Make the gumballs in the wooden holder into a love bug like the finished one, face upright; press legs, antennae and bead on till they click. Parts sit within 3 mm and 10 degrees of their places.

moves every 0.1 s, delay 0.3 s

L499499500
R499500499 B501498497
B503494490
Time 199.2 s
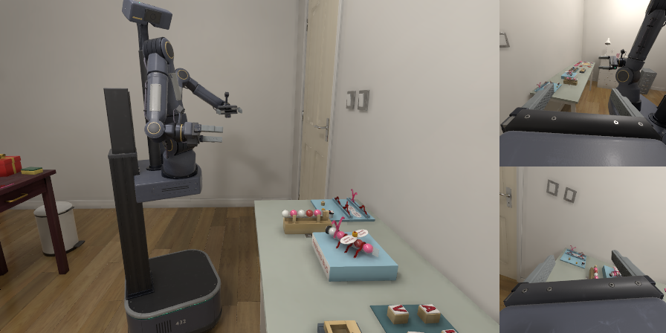C515 R475534489599507511513458410110e413459516 L473520622525507403403504475110e396472659

R500500499 B505487479
L501500498 B507480467
B509474458
B512469448
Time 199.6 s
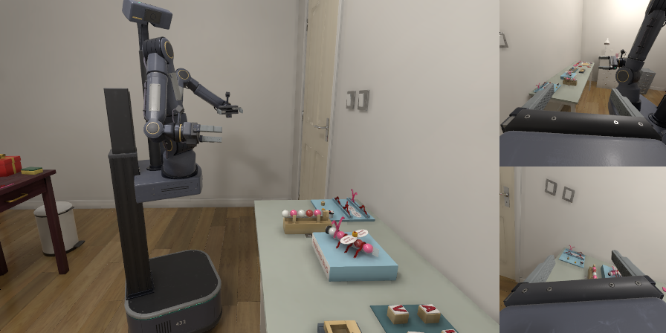C515 R474534485599507508510458410110e414459513 L476520618522507403402504478110e401472657

B513464441
B514459432
B515455426
B516453423
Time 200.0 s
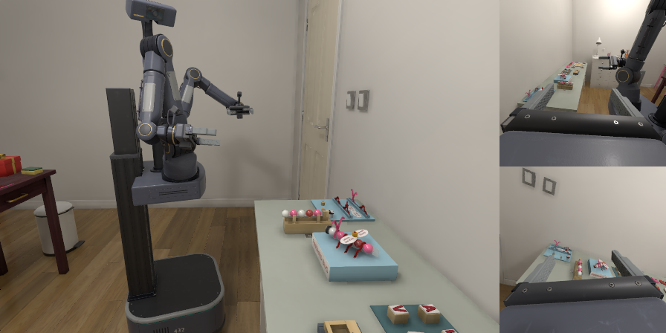C515 R471534465600507493497458409110e416459501 L493520595508507401400504493110e424472645

B516450418
B516450418
B516451419
B516452421
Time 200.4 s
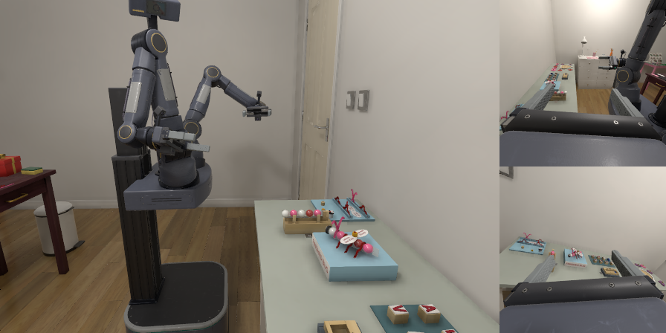C515 R461534433595507471477458412110e415459481 L512520555485507401401503515110e455472619

B516453421
B515457428
B515459432
B513463439
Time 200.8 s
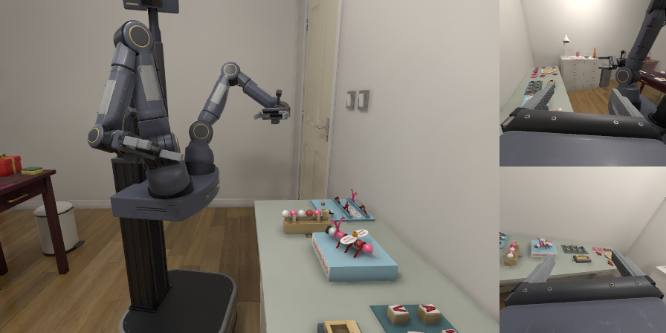C515 R443534403586507450457458420110e410459461 L521520511463507408407503538110e481472587

B511469448
B509474457
B507481469
B505487479
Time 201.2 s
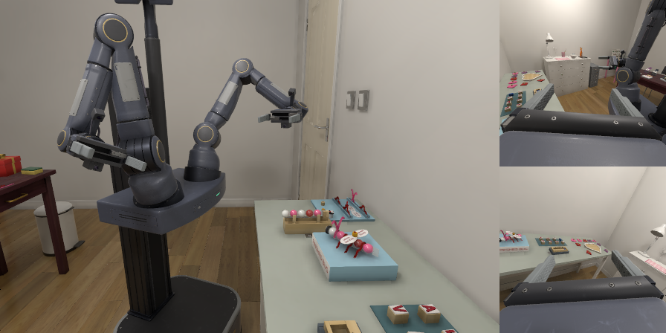C515 R425534384576507435443458429110e402459447 L520520475446507416416503554110e495472557

B503494489
hold
hold
hold
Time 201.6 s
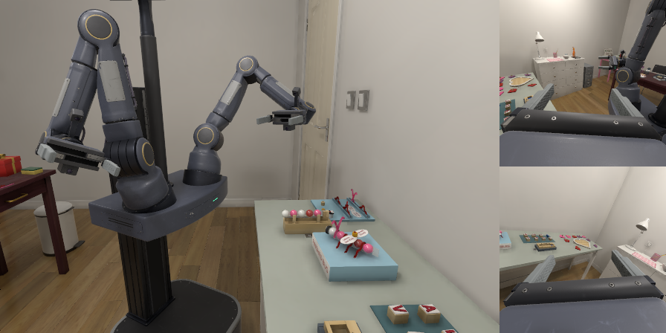C515 R417534377571507430438458433110e399459442 L518520462441507420420503560110e499472546

hold
hold
R499503500e500503500 L499503500e500503500
R499510500e500511500 L499510500e500511500
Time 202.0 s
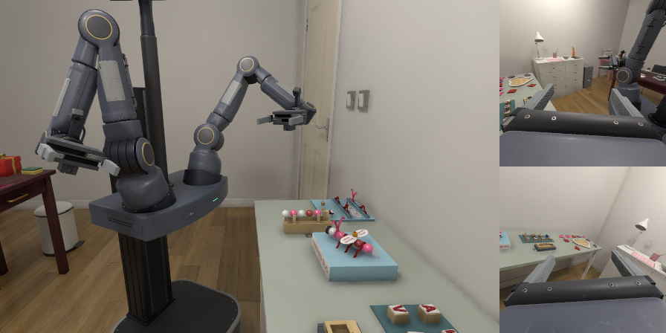C515 R417534378571507430438458433110e399459442 L519520463441507420420504560110e499472546

R499518500e500518501 L499517500e500518500
R500520500e501521502 L500520500e500521500
R500517501e501519502 L500517501e499518500
R499509501e500510502 L499509501e499510500
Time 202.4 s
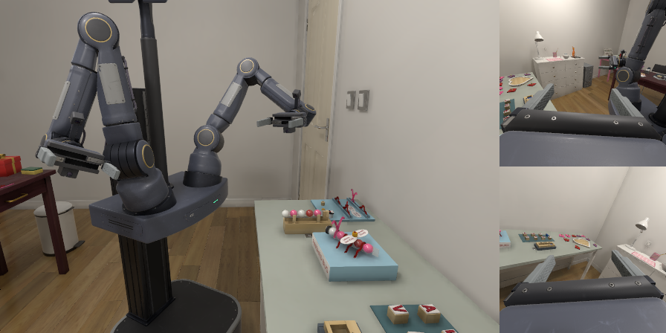C515 R417538378571507430438458433110e399463442 L519524463441507420420504560110e499476546

hold
hold
hold
hold
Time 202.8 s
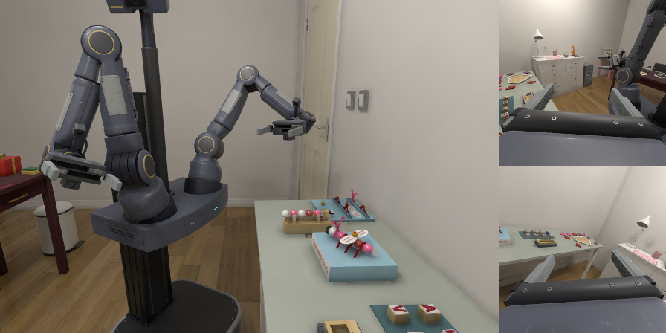C515 R417543378571507430438458433110e399468443 L519529463441507420420504560110e499481546

hold
L500500499
L502501498501498500500
L505504495502496500500
L508508493503494501500
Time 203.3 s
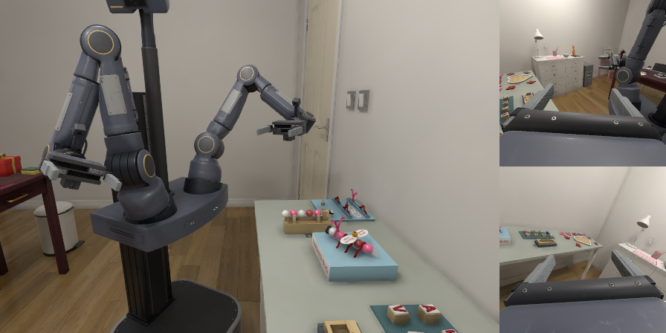C515 R417543378571507430438458433110e399468442 L519529463441507420420504560110e499481546

L513512490505492501500e505504503
L517515489506490501500e506505504
L521519488507487502500e506505504
L525522486508484502500e506505503
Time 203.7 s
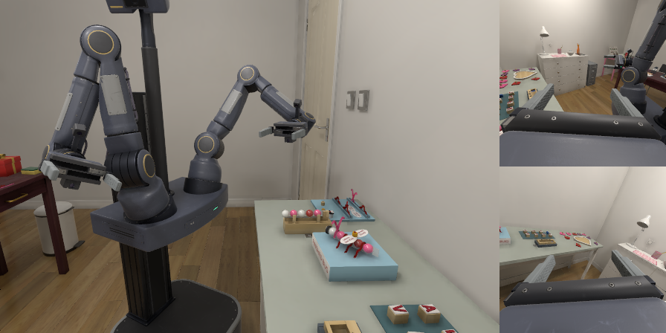C515 R417543378571507430438458433110e399468442 L522532460447510416415500553110e500482546

L529524487509483503500e506506504
L532525489510481503500e507506504
L536528491511479504500e507507505
L537529495511477504500e507507506
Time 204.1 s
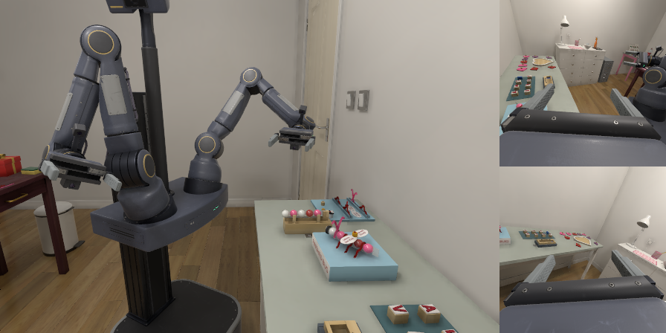C515 R417543378571507430438458433110e399468442 L533541454465519408406492534110e503484547

L540532499511475505500e507508507
L541532504511474505500e507509507
L541534510512473506500e508510508
L540533515512473506500e508510509
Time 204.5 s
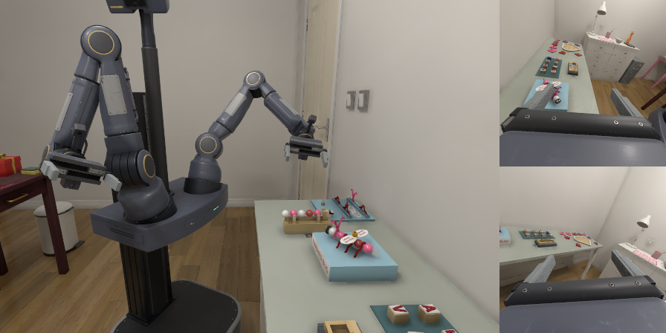C515 R417543378571507430438458433110e399468442 L549554451494532406401483500110e507488550

L539532521511472506500e508510509
L536531526511471506500e507511509
L532530531511471506500e506511510
L529528536511471506500
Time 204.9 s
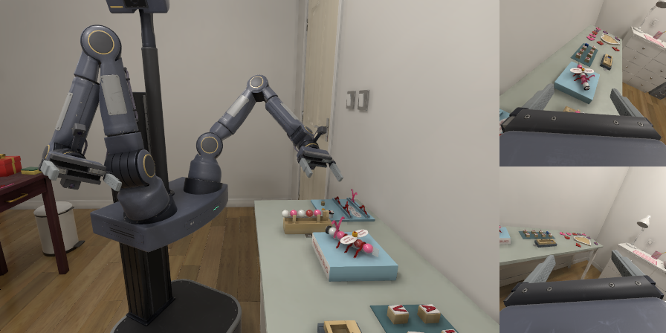C515 R417543378571507430438458433110e399468442 L566568457526548416411478459110e510492553

L524525538510473505500
L518522539509474505500
L514519541509475504500
L511516542509476504500e503507506
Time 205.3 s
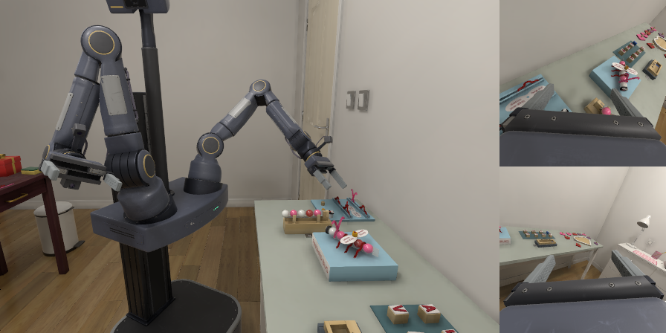C515 R417543378571507430438458433110e399468443 L579580471551563441438480424110e513497558

L507514541509477504500e503509508
L503512538508479503500e503509508
L501509535507481502500e503508507
L499506532506483502500e502507507
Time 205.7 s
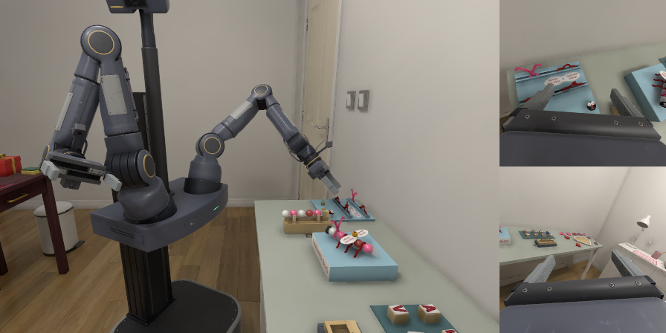C515 R417543378571507430438458433110e399468442 L584588488563572470469488406110e514501561

L498504527505486502500e501506506
L497503522505489501500e501506505
L497502518504491501500e501504504
L497501512503494501500e501503502
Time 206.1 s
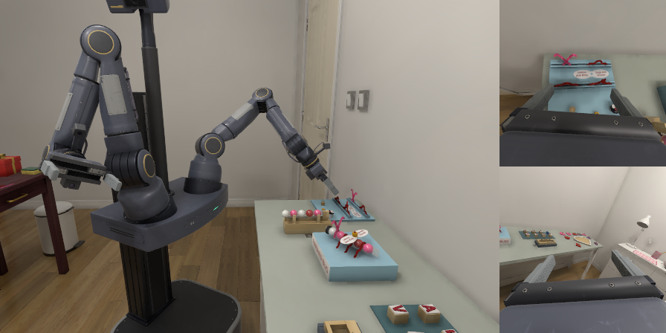C515 R417543378571507430438458433110e399468442 L584591502565576492493496400110e515504564

L498500507
L499500503501498500500
hold
L499499500500500500500
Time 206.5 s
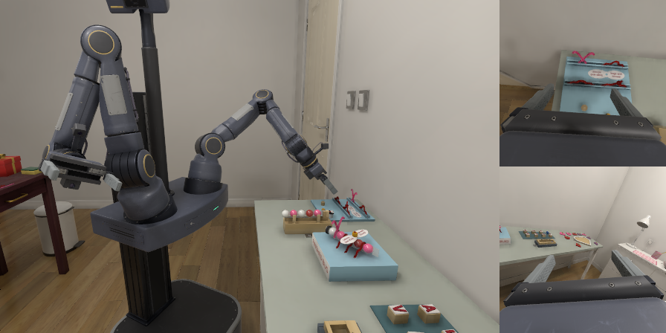C515 R417543378571507430438458433110e399468443 L583592507564577502503500400110e515506566

hold
L500500500500500500460
L505506500500500500460
L511512500500500500460
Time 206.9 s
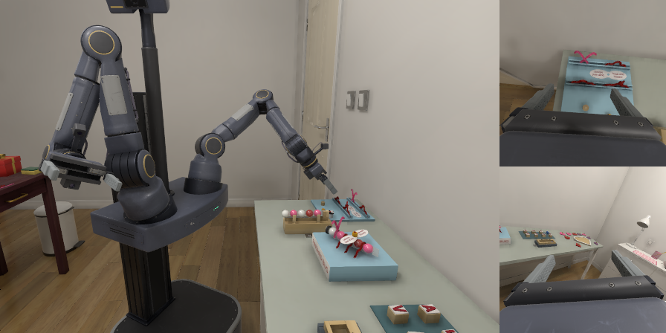C515 R417543378571507430438458433110e399468443 L583592508564577502504500400110e516506565

L516518501
L519521500499500499460
L517518500499500499460
L513514500500500499470
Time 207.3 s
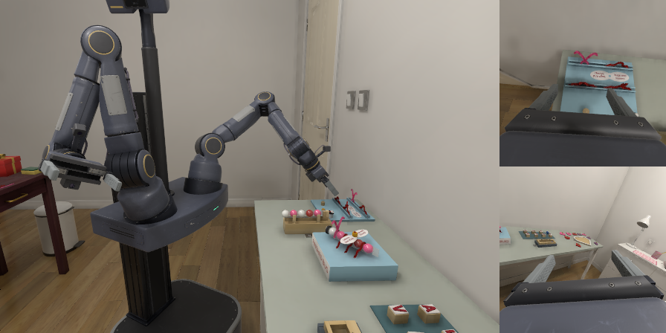C515 R417543378571507430438458433110e399468443 L588597508564577503504500400080e519510565

L507507501
L503504501500500500500
hold
L499500500
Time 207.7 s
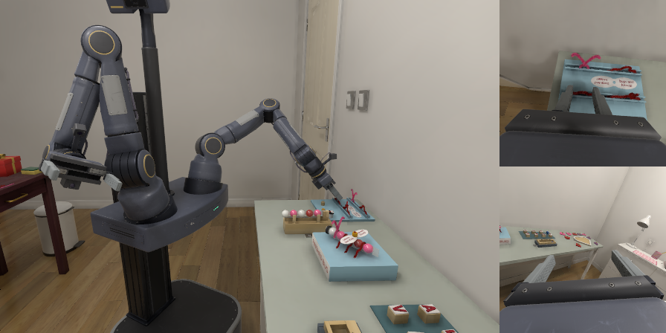C515 R417543378571507430438458433110e399468443 L593603508565576502504500400035e523516564

L499500500500500500464
hold
hold
L499500500
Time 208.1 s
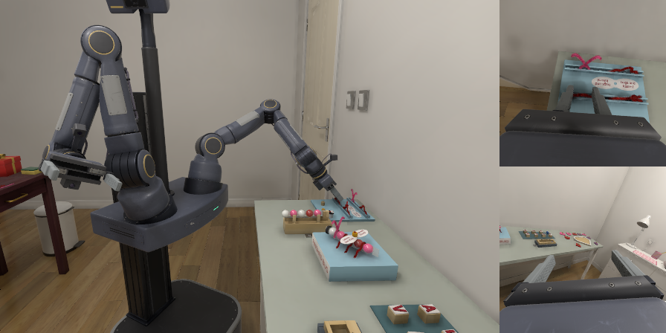C515 R417543378571507430438458433110e399468443 L594603508565576502504500400029e523517564

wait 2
L498489500
L497478498
L490468489e490481498
L480466480
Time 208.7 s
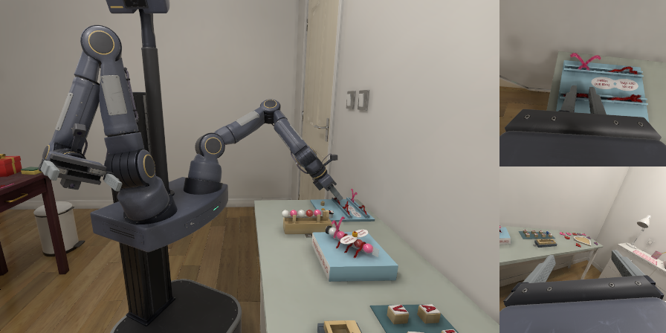C515 R417543378571507430438458433110e399468443 L594602508565576502504500400023e523516564

L471474470
L464485462
L461492459
L461493459e510498476
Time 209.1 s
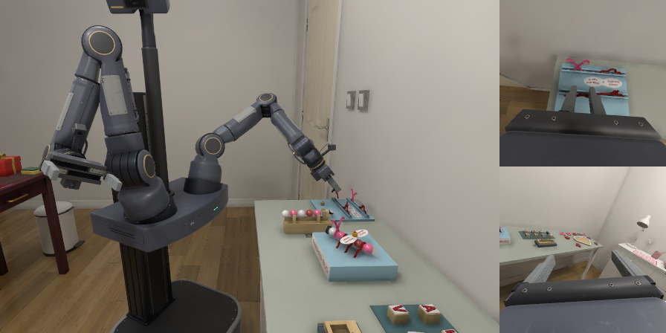C515 R417543378571507430438458434110e399468443 L586590500565576502504500400023e519507561

L461494460e512501474
L461494459500501500500e512501470
L460493459e511500465
L461494460e510501462
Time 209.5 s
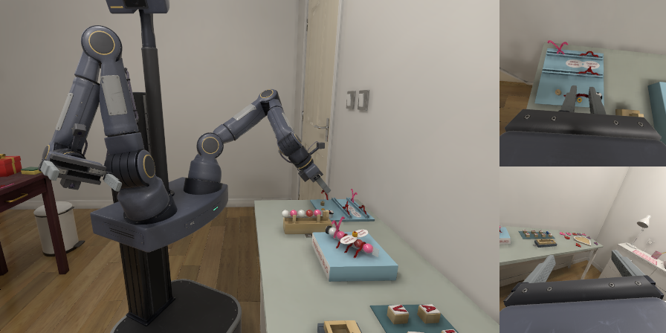C515 R417543378571507430438458434110e399468443 L570587483565576502504500400023e523506551

L461494460e509502459
L462494460e507503457
L467495465e504503461
L474497473e503504468
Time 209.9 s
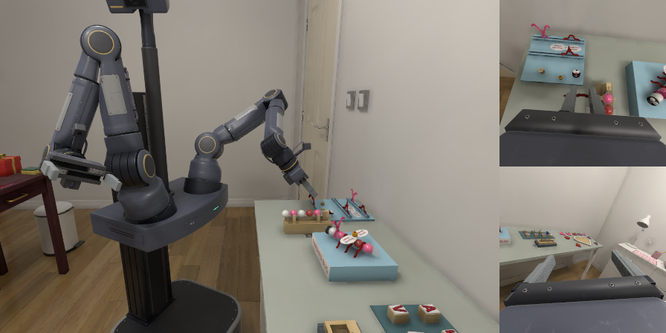C515 R417543378571507430438458433110e399468442 L554584466565576502503500400023e527506535

L484505484
L493512494
L498512499
L499506500
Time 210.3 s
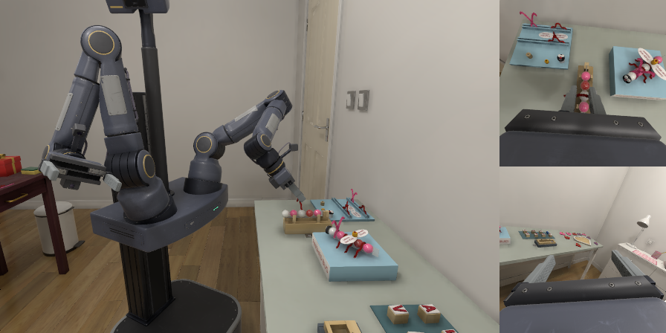C515 R417543378571507430438458433110e399468442 L542584454565576502503500400023e529508521

L499502501
hold
L500500501
hold
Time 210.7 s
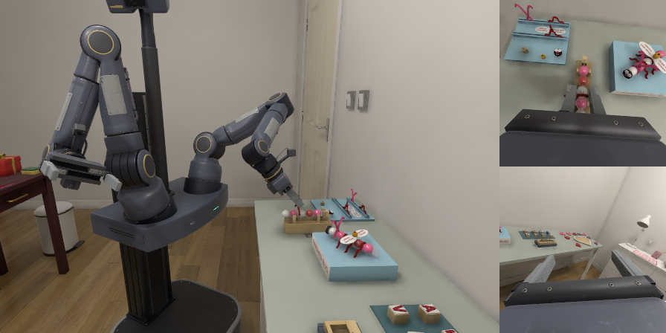C515 R417543378571507430438458433110e399468442 L542587454565576502503500400023e530510519

L499501501
L500506500500501500500
L500511500500501501500
L500514500
L500513501
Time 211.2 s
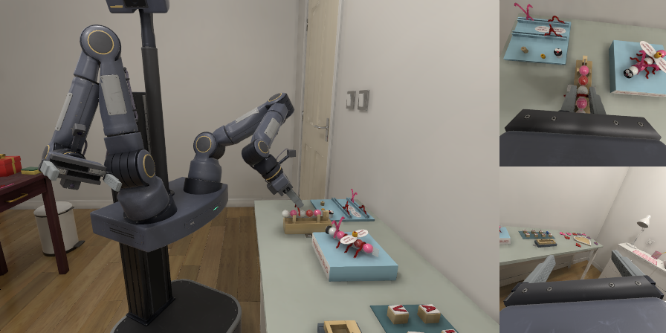C515 R417543378571507430438458433110e399468442 L542589454565576501502500400023e530511519

L500512501
L500510500
L500509500
R500500500 L500511501
